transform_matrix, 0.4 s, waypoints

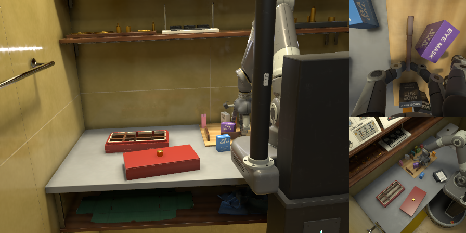R 525 -3 54, 8 -1 -100, 99 -11 8, 4, tips 0 -14 175, 30 114 166, 0 13 177, -30 114 166. Camera -865 492 606, 95 -11 -31, -13 -99 -4
matrix: 0.108 0.991 0.075 0.525 0.994 -0.108 -0.012 -0.003 -0.003 0.076 -0.997 0.054; gripper: 0.004; thumb: 0.000 -0.014 0.175; index: 0.030 0.114 0.166; middle: 0.000 0.013 0.177; ring: -0.030 0.114 0.166

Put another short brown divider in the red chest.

matrix: 0.092 0.993 0.078 0.525 0.996 -0.091 -0.010 0.002 -0.003 0.078 -0.997 0.121; gripper: 0.000; thumb: 0.000 0.008 0.163; index: 0.030 0.103 0.173; middle: 0.000 -0.021 0.158; ring: -0.030 0.104 0.172
